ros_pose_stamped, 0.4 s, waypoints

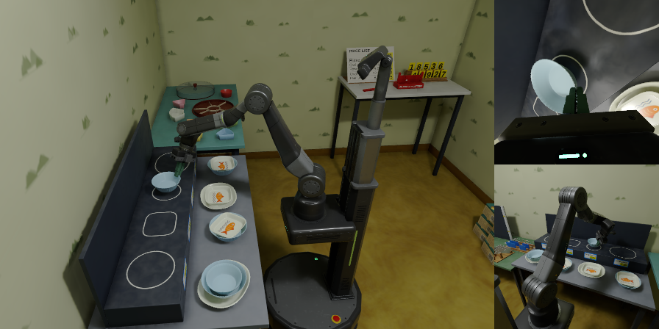R 661 -144 164, 37 30 -88, -68 -56 -47, 2. Base. Camera 439 1198 1055, -7 -84 -54, -100 8 -1
pose: {position: {x: 0.6609, y: -0.1445, z: 0.1636}, orientation: {x: -0.877, y: 0.414, z: -0.107, w: 0.220}}
gripper: {position: 0.0018}
base: {forward: 0.0000, left: 0.0000, turn_left: 0.000}

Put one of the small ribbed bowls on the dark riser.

pose: {position: {x: 0.6640, y: -0.1413, z: 0.1579}, orientation: {x: -0.876, y: 0.414, z: -0.103, w: 0.223}}
gripper: {position: 0.0000}
base: {forward: 0.0000, left: -0.0002, turn_left: 0.000}
